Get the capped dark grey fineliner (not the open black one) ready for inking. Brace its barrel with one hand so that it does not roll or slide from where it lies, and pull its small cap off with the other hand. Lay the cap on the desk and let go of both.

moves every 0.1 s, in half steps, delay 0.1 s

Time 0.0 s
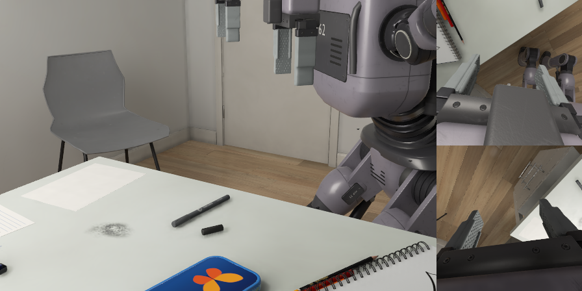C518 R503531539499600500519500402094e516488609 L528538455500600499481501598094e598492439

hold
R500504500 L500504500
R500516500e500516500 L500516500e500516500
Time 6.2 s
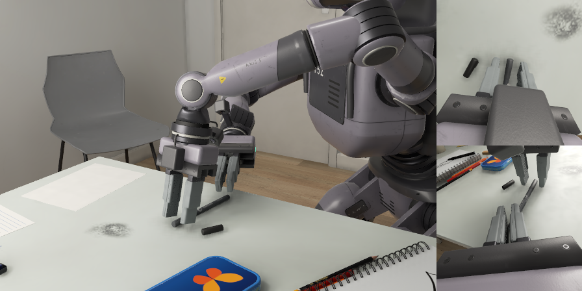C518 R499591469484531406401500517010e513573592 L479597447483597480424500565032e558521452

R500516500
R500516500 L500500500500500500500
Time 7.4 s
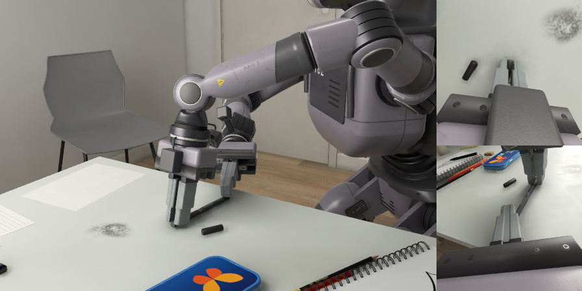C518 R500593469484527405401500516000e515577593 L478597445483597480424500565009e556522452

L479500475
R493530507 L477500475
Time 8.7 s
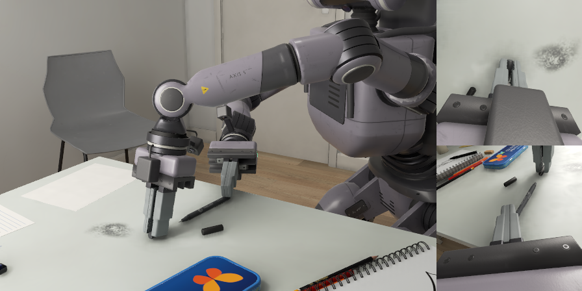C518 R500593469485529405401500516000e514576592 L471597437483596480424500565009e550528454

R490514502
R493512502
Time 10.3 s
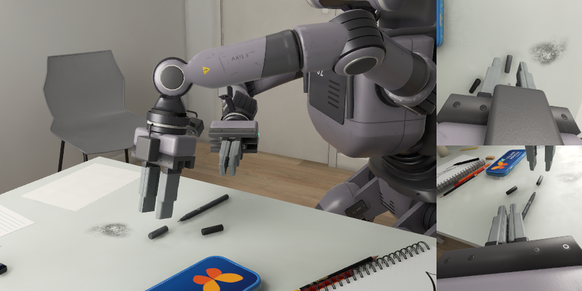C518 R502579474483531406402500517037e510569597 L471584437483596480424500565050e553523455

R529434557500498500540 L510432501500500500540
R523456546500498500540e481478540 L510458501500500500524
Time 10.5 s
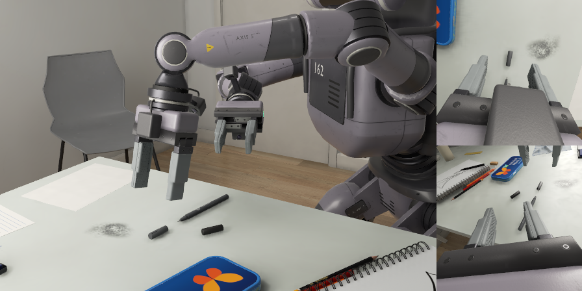C518 R505572480484531406401500517075e507567602 L473576437483596480424500565075e554520456

R516474532500500500518 L507476501
R508490515
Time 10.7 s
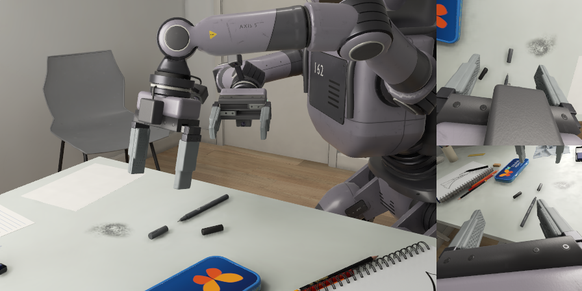C518 R507569484484531406401500517093e506565605 L473573437483596480424500565093e555518456

L500498500
R500500500 L500500500
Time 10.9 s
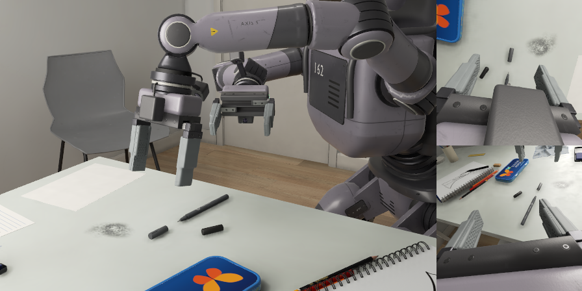C518 R507568485484531406402500517093e506565606 L473573437483596480424500565093e555518456

hold
hold
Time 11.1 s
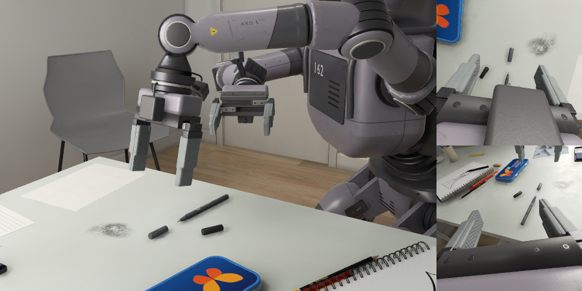C518 R507568485484531406401500517093e506565606 L473573437483596480424500565093e555518456

hold
hold
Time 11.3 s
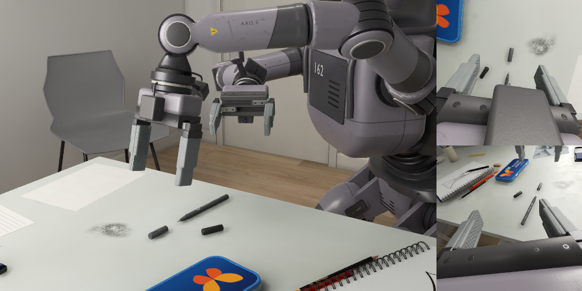C518 R507568485484531406401500517093e506565606 L473573437483596480424500565093e555518456

hold
hold
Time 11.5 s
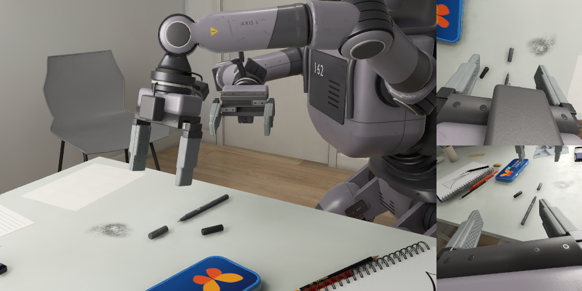C518 R507568485484531406401500517093e506565606 L473573437483596480424500565093e555518456

hold
hold
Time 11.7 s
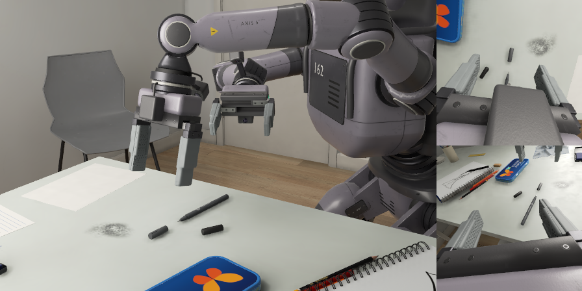C518 R507568485484531406401500517093e506565606 L473573437483596480424500565093e555518456

done
